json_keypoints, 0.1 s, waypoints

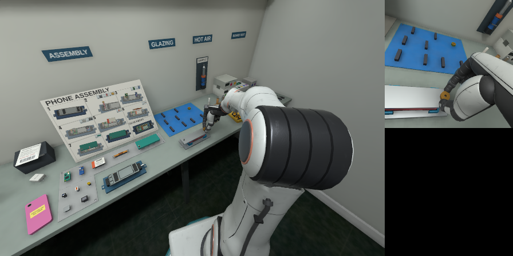R 592 -125 52, 1 21 -98, 100 -10 -1, 7, tips 22 46 176, 24 85 177, 10 64 90, -14 61 80, -31 59 73. Camera 22 131 580, 73 -22 -65, -29 -96 0
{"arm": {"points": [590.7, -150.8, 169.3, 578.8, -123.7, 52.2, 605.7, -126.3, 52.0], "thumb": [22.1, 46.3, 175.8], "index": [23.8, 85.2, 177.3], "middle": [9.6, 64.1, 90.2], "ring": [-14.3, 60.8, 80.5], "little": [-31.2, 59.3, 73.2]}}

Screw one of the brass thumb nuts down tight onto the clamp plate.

{"arm": {"points": [589.3, -148.5, 169.4, 583.1, -121.4, 52.2, 602.8, -124.6, 52.1], "thumb": [26.3, 75.2, 164.9], "index": [27.3, 58.4, 166.2], "middle": [9.6, 64.1, 90.0], "ring": [-14.4, 61.0, 80.0], "little": [-30.7, 59.3, 73.3]}}
